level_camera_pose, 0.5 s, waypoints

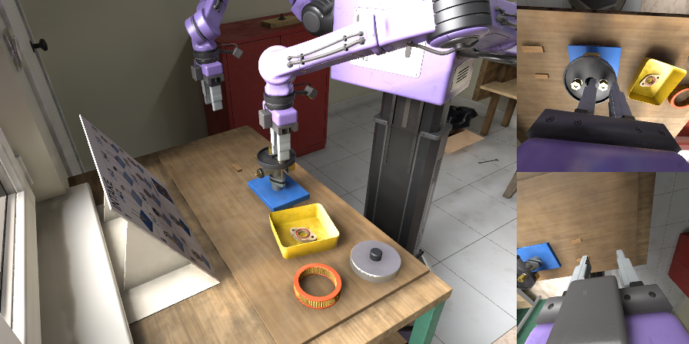R -157 413 1007, 0 100 0, -48 0 88, 50. L 27 455 773, 0 100 0, 35 0 -94, 26. Base. Camera 606, -3 55 83, 100 6 0
R461603502500600500452500588050 L507614443500600500535500406026 B500500500

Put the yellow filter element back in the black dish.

L510607434500600500552500415030
